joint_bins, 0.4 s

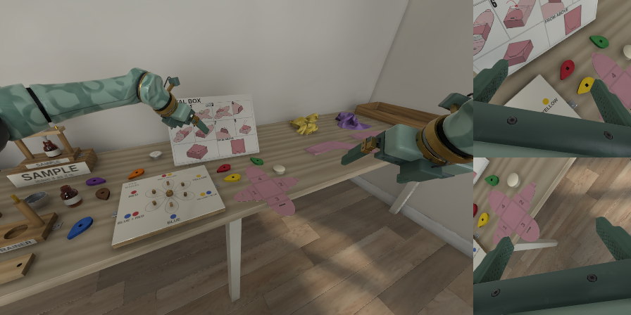R joints 138 50 -106 114 -117 76 51, 588 -182 237, 59 18 -79, 0 -98 -22, 110. L joints 129 48 -111 75 -98 58 -4, 735 332 219, 65 -17 -74, -25 -97 0, 110. Torso joints 200. Base. Head 15 32. Camera 216 24 454, 82 23 -53, 27 -96 0

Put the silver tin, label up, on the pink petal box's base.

128 128 128 128 128 128 128 255 128 128 128 128 128 128 128 255 128 146 120 138 128 128
